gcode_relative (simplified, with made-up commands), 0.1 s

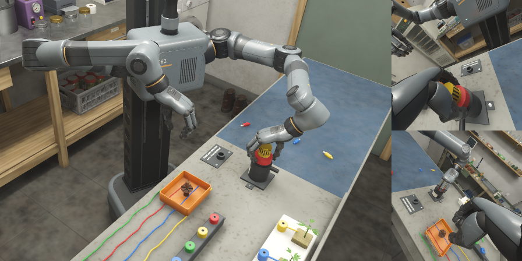R 494 -200 234, 0 0 -100, 71 70 0, 26, tips 17 26 124, 25 68 125, 6 68 124, -15 69 121. L 586 82 101, 1 0 -100, 61 79 0, 51, tips 18 -14 124, 27 -81 124, 6 -83 125, -15 -76 121. Base. Camera 1233 -655 887, -65 46 -60, 51 86 10

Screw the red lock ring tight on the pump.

T2 G91 G1 X-0.3 Y-0.3 Z0.1 A0.1 B0.1 C-2.2 S36.7
